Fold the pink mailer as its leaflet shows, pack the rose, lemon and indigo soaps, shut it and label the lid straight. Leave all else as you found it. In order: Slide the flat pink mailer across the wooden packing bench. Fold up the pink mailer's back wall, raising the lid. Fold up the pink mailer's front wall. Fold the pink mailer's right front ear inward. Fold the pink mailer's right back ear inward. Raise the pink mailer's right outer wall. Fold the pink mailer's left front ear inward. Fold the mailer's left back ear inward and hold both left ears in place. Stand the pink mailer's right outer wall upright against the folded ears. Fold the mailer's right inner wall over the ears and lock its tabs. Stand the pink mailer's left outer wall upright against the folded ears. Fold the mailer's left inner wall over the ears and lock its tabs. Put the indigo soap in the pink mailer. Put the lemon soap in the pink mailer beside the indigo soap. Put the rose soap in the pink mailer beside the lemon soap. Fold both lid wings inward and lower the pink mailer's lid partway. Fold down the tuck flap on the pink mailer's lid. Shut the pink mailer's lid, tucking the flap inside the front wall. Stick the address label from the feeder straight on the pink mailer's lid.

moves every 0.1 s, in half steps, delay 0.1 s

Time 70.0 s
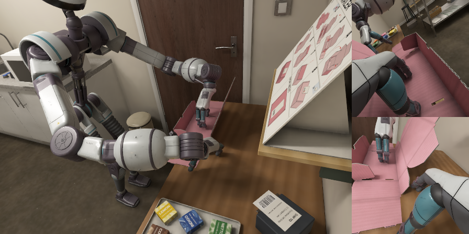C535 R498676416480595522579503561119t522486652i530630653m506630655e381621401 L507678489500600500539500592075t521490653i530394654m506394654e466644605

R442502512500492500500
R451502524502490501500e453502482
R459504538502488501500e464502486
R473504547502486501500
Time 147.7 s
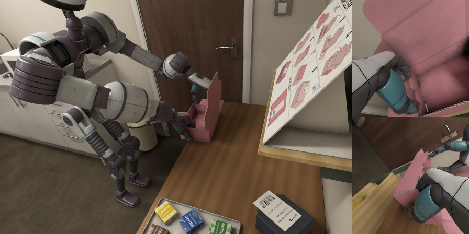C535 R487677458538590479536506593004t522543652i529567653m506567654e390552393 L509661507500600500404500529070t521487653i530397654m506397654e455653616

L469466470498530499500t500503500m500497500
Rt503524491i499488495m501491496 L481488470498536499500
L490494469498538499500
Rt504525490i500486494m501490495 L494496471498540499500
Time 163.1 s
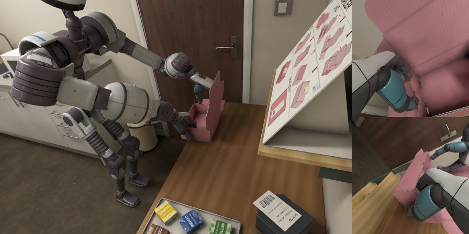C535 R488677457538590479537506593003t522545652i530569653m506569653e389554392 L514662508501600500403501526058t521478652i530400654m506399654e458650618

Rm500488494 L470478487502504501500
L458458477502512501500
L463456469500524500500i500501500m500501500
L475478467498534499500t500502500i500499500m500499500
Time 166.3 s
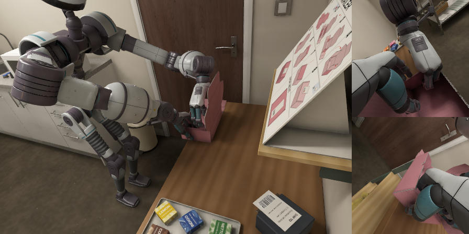C535 R489677457538590479537506593003t521546652i529569653m505569653e389553393 L503658464510599497537499593069t521486653i529397655m506397654e475632590

L506520494500504500500
L505526496
L502524497
L502526501500500500500
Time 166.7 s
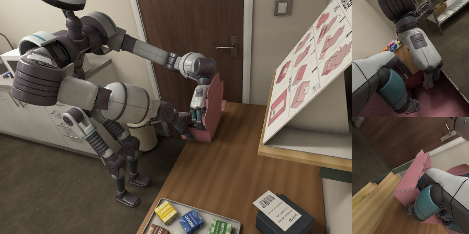C535 R489677457538590479537506593003t521546652i529569653m505569653e389553393 L503660463510599496539500592069t521486653i529396655m506398654e475632589

L502532501i501501500
L502532501
Rt502532485m502487493 Li501501500m500497502
hold
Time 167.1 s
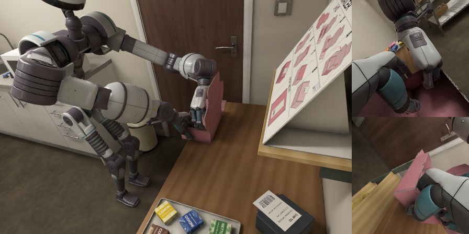C535 R488677457538590479537506593003t521546652i529569653m505569653e390553393 L503661463509599493539503592068t521486653i529397654m506399653e474634590

Lm500496502
Lm500495503
Rt502530487i500483493m500488494 Lm500494503
Rt501523491i500487495m500490495
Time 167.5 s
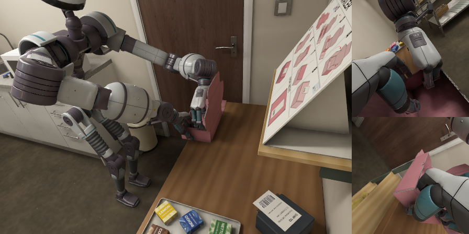C535 R488677457538590479537506593003t521546652i529569653m506569653e390553393 L503661463509599492539504592068t521486653i529397654m506400653e474634590

Rt500519493i500490497m500492496 Li501501501m501493503
Rt500516494i500492497m501493496 L502530501
Rt500514495i501494498m501493497 L502532501m501492503
Rt499513496i501495498m501494497 L502534501
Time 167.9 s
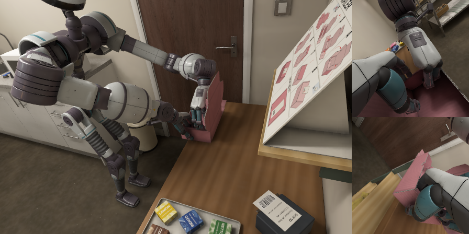C535 R488677457538590479537506593004t521545652i529569654m506569653e390553393 L503661463509599492539504592068t521486653i530397655m506399654e474634590

Rt499512496i501496499 Lm500492503
Ri500496499m500495497 Lm500491503
Rt499511496
Rt499511497i500497499
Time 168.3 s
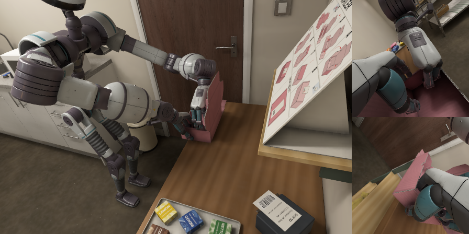C535 R488677457538590479537506593005t521544652i530569654m506569653e390554393 L503661463509599491539505592069t521486653i530396655m506399654e473634590

Rm501495498 Li501503500m500490502
Rt499508498i500498500m501496499
Rt500503499i500499500m500499499
Rt500500499i500501500m499500500 L501534498
Rt500499500m499501500 Li501504500m500490503
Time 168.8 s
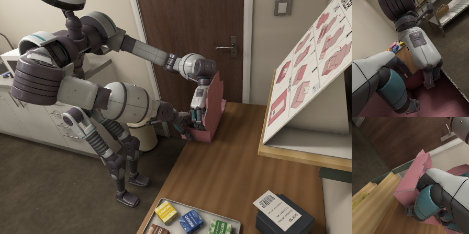C535 R488677457538590479537506593005t520544653i529569654m506569653e390553393 L503661463509599491539504592069t521486653i530396655m506398654e473634590

Ri500502500m500501500 Li501505500
Rt500499500m500502500 L502534501m499490503
Ri500502500
Ri500503500 Li501507501
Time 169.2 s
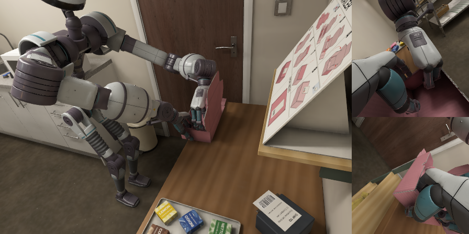C535 R488677457538590479537506593008t520542653i529570653m505571653e390553393 L503661463509599491539505592070t521486653i530395654m506398654e473634590

Ri501503501 Lm499490502
L502530501i501508500m499490502
L502528501i501509500
L503524499
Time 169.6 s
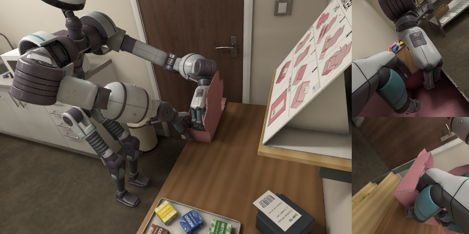C535 R488677457538590479537506593010t520541653i529571653m505572653e390553393 L503661463509599491539505592071t521486653i530394655m506397655e473634590

Ri500503501 L501520498i501510500
L501518498
L500514500i501511500
Rt500501500i500504501 L502512501
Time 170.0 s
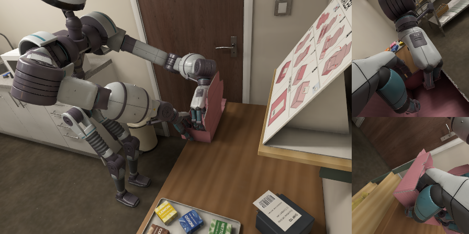C535 R488677457538590479537506593010t520541653i529571653m505572653e389553393 L503661463509599493539503592070t521487653i530395655m506398655e474634590

L500510500i501511499m499489501
L500510500i501511499m499488501
hold
L500510500
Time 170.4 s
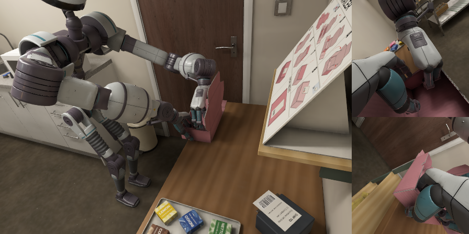C535 R488677457537590479537506593009t521542653i529572653m505572653e389553393 L503661463509599494538502592069t521487653i530396655m506398655e474633589

Lm500487501
Li501511499
L500516500
L500522500i500512499
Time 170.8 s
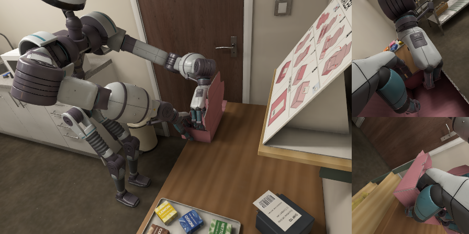C535 R488677457538590479537506593010t521542653i529572654m505572653e389553393 L503661463510599495538501592069t521487653i530396655m506398655e474633589

L500528500
L502532501
L502532501m500486501
Li500512500
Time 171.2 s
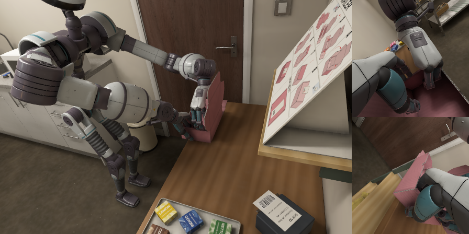C535 R488677457538590479537506593010t521542653i529573654m505572653e390553393 L503661463509599493538503592069t521487653i530397654m506399654e474634589

hold
Lm500485502
Rt501501501i501503502m500500501
Rt501504500i501499501m500497501
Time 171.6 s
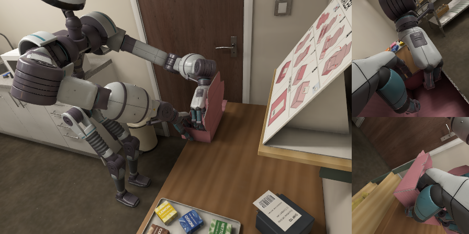C535 R488677457538590479537506593010t521542653i529572654m505572653e390553393 L503661463509599492538504592069t521487653i530397654m506398654e474634590

Ri501503501 Lm500485502
Rt500501500m501495500
Rt500502499i500499500m501499499 Li500513500
Rt501506499i500497500 Lm500484502
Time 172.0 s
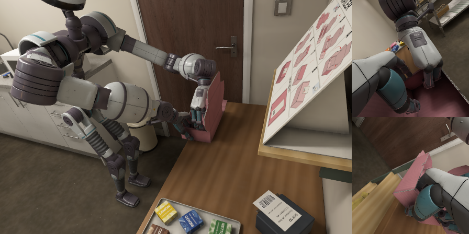C535 R488677458538590479537506593007t521543653i530572654m506570655e389553393 L503661463509599492538504592069t521487653i530396655m506398654e474634590

Rt501508498i500496499m500499499
Rm500498499
Rt501508498
Li500514499
hold
